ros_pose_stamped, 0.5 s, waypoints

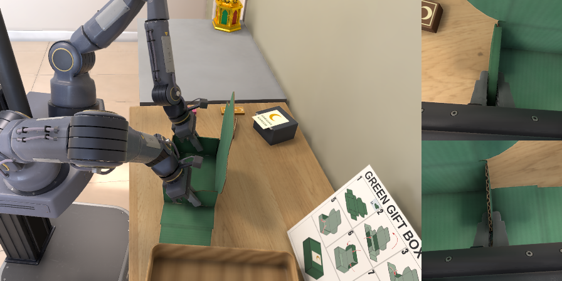R 496 -120 24, 54 2 -84, 3 -100 0, 3. L 485 104 41, 50 0 -86, 3 -100 1, 11. Base. Camera 507 -795 842, 1 76 -65, 99 6 9
right_pose: {position: {x: 0.4957, y: -0.1201, z: 0.0241}, orientation: {x: -0.960, y: -0.012, z: -0.281, w: 0.006}}
right_gripper: {position: 0.0026}
left_pose: {position: {x: 0.4855, y: 0.1039, z: 0.0408}, orientation: {x: 0.965, y: 0.015, z: 0.261, w: 0.002}}
left_gripper: {position: 0.0106}
base: {forward: 0.0000, left: 0.0000, turn_left: 0.000}

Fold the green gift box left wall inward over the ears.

right_pose: {position: {x: 0.4958, y: -0.1201, z: 0.0243}, orientation: {x: -0.960, y: -0.012, z: -0.280, w: 0.005}}
right_gripper: {position: 0.0003}
left_pose: {position: {x: 0.4862, y: 0.1058, z: 0.0398}, orientation: {x: 0.966, y: 0.019, z: 0.259, w: -0.008}}
left_gripper: {position: 0.0000}
base: {forward: -0.0001, left: -0.0001, turn_left: 0.000}
